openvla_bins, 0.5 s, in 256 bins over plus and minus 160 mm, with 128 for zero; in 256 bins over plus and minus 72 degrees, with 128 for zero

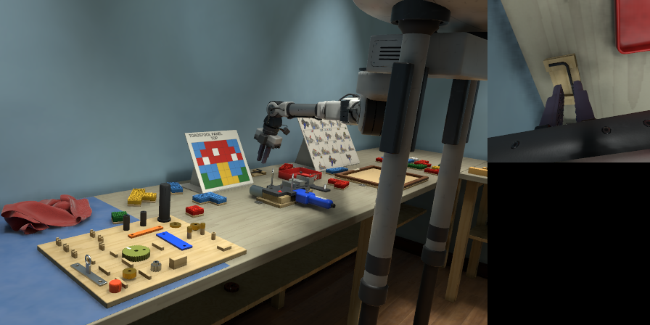R 76 -13 1695, -25 90 36, 69 43 -58, 16. Base. Camera 397, 7 -98 -20

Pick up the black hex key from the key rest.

126 139 131 128 128 128 36 128 128 128
